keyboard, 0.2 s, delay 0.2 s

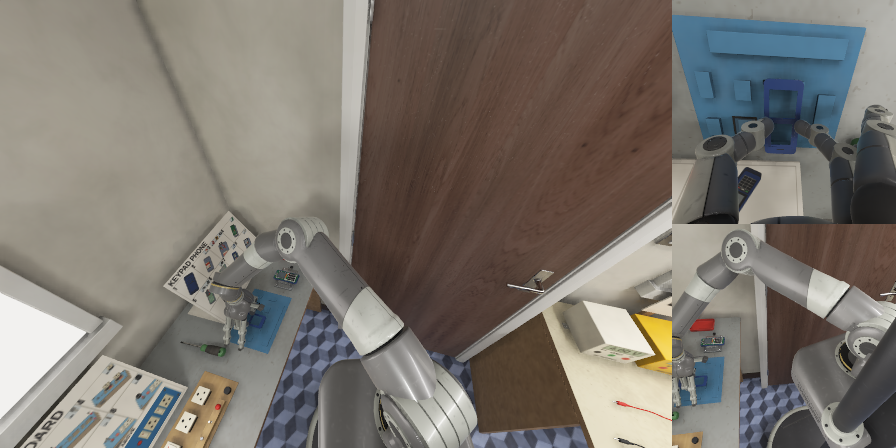R -368 949 384, 0 100 0, -25 0 -97, 27, tips 0 -26 176, 30 111 169, 0 24 179, -30 110 168. Base. Camera 999, 0 71 70, 100 0 0

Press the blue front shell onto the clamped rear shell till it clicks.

> r1 x15
